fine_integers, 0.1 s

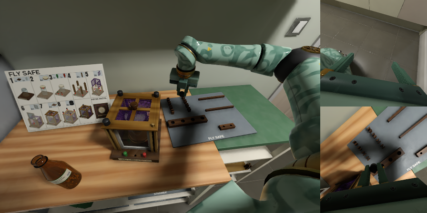R 509 -332 998, 16 -14 -98, -67 -74 -1, 20. L -97 336 468, -71 -1 -71, 12 98 -13, 110. Base. Head -27 44. Camera 149 -37 1352, 64 -32 -70, -45 -89 0
50916,-33191,99839,28475,-11063,3152,2035,-9709,33607,46787,-2032,-23472,932,11000,0,0,0,-4649,7725

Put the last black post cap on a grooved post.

48527,-29144,102798,27715,-12454,2924,0,-9706,33624,46781,-2033,-23470,937,11000,7,-1,3,-4645,7725
